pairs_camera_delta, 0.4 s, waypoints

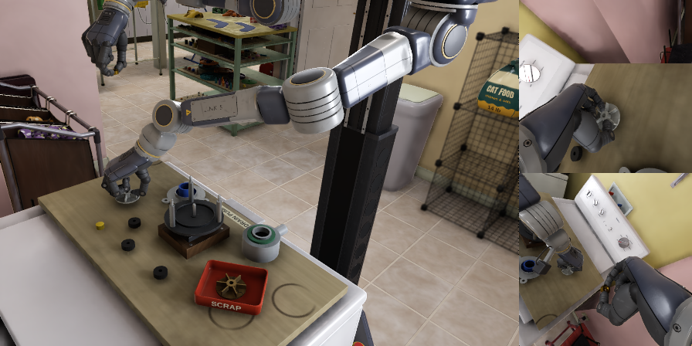R -332 -222 935, -7 87 49, -29 46 -84, 4, tips 17 33 106, 18 59 108, 6 45 63, -10 43 56, -22 42 51. L -303 57 939, -7 87 49, 99 1 13, 6, tips 17 -31 107, 19 -61 108, 6 -43 65, -10 -41 57, -21 -40 52. Base. Camera 567, 7 -87 -49

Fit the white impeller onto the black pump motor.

R: position x=+0 y=+0 z=+0 grip=-4 thumb thumb_x=+0 thumb_y=+3 thumb_z=-2 index index_x=+1 index_y=-6 index_z=-3 middle middle_x=+0 middle_y=+0 middle_z=+0 ring ring_x=+0 ring_y=+0 ring_z=+0 little little_x=+1 little_y=+0 little_z=+0 | L: position x=+48 y=-35 z=-55 rotation rx=+0.2 ry=-2.9 rz=-1.6 grip=-6 thumb thumb_x=+1 thumb_y=-9 thumb_z=-4 index index_x=+1 index_y=+10 index_z=-4 middle middle_x=+0 middle_y=-1 middle_z=-2 ring ring_x=-1 ring_y=-3 ring_z=-1 little little_x=+0 little_y=-1 little_z=-1 | base forward=+0 left=+0 turn_left=+0.0
